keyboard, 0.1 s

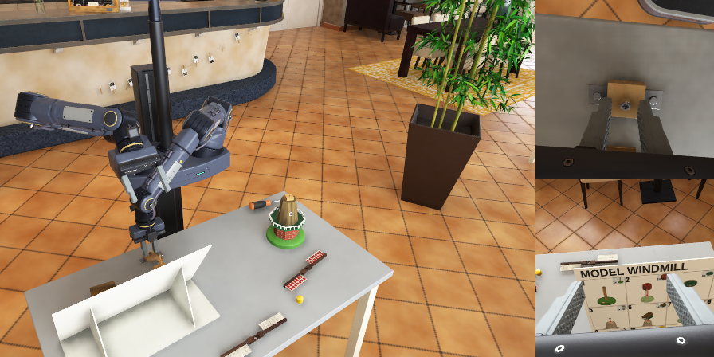R -284 596 876, 47 65 -60, -79 0 -62, 83. L -375 982 1070, -1 100 0, 79 0 61, 26. Base. Camera 1018, 3 52 85, 100 -5 0

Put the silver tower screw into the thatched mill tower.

-
